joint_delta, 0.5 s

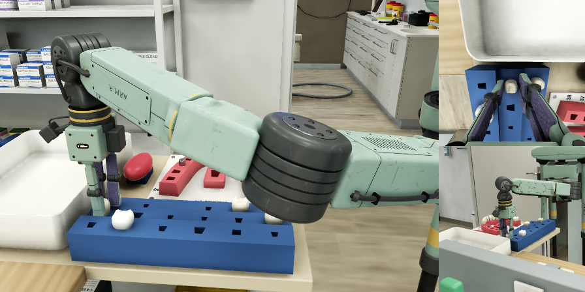R joints -29 104 81 79 78 102 -37, 790 -118 55, 0 0 -100, -26 -97 0, 27. Torso joints 618. Base. Camera 684 502 402, -14 -91 -38, -99 16 -1

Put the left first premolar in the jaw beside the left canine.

R499500500501500500501486 B500500500
